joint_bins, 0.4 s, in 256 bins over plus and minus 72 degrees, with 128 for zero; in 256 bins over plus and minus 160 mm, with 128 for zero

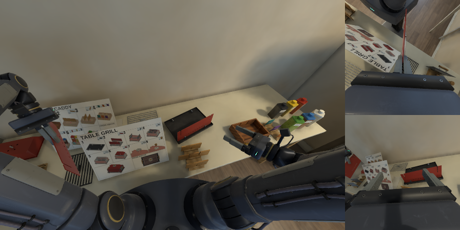R joints 73 -4 -1 136 62 84 48, 291 -298 333, 77 59 -23, 52 -80 -32, 110. L joints 20 17 -11 78 -13 108 11, 321 424 356, -46 -27 -85, -60 79 8, 2. Torso joints 581. Base. Camera 48 -8 789, 63 -7 -77, -11 -99 0

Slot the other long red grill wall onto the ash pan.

128 128 128 128 128 128 128 255 116 121 129 134 156 118 182 0 128 128 128 128
